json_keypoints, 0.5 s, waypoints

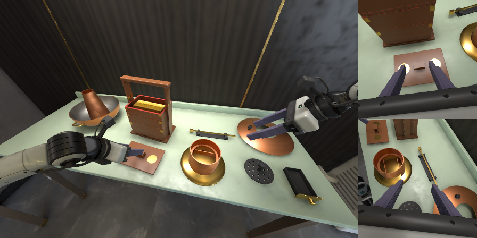R 449 -332 198, 40 41 -82, 71 -70 0, 80. L 480 156 97, 54 -25 -80, -43 -90 0, 64. Base. Head -6 40. Camera 155 -9 526, 76 -7 -64, -10 -100 0
{"right": {"points": [400.9, -380.5, 296.3, 413.8, -296.9, 197.6, 484.8, -366.7, 198.0]}, "left": {"points": [415.1, 186.8, 193.0, 461.8, 118.3, 96.6, 497.7, 194.4, 96.6]}, "base": [0.0, 0.0, 0.000], "head": [-0.098, 0.700]}

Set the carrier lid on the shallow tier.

{"right": {"points": [400.5, -380.4, 296.2, 413.1, -296.7, 197.5, 484.7, -366.8, 198.0]}, "left": {"points": [435.3, 172.2, 129.7, 483.4, 104.0, 33.8, 518.1, 180.7, 33.6]}, "base": [0.3, 0.1, 0.000]}
